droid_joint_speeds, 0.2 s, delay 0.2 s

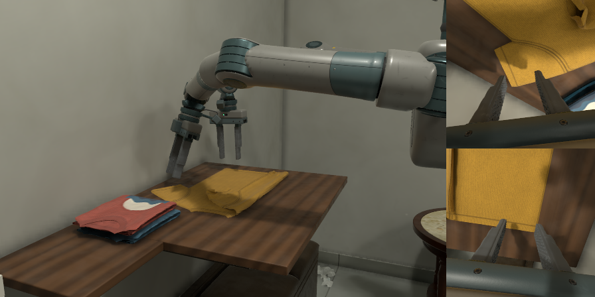R joints 101 20 -117 68 -69 75 -49, 733 -164 62, -5 0 -100, 100 1 -5, 53. L joints 99 9 -115 62 -90 77 -76, 796 117 63, 21 25 -95, -77 64 0, 53. Torso joints 691. Base. Camera 100 1191 403, 43 -88 -21, -90 -44 -1

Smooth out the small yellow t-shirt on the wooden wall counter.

[-0.01, -0.01, 0.01, -0.03, 0.00, 0.01, -0.02, 0.59, -0.01, -0.01, 0.00, -0.02, -0.01, -0.01, -0.03, 0.59, 0.000, 0.000, 0.000, 0.00]
